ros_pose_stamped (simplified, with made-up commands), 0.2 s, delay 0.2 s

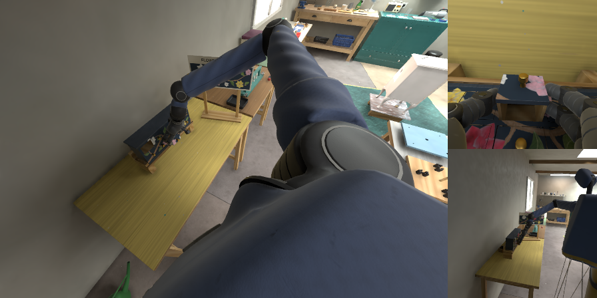R 772 -273 161, 39 13 -91, -28 96 2, 65, tips 0 -44 177, 15 43 178, -15 43 178. Base. Camera 110 -60 861, 43 -42 -80, -70 -71 0
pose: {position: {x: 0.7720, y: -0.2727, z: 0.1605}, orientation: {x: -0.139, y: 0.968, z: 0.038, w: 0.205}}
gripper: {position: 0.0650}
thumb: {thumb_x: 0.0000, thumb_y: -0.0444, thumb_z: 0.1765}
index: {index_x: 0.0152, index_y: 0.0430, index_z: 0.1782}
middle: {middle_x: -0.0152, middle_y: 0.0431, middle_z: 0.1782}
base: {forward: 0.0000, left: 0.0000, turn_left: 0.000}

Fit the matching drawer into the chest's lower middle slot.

pose: {position: {x: 0.7719, y: -0.2724, z: 0.1607}, orientation: {x: -0.139, y: 0.968, z: 0.039, w: 0.205}}
gripper: {position: 0.0721}
thumb: {thumb_x: 0.0000, thumb_y: -0.0488, thumb_z: 0.1768}
index: {index_x: 0.0152, index_y: 0.0475, index_z: 0.1783}
middle: {middle_x: -0.0152, middle_y: 0.0477, middle_z: 0.1784}
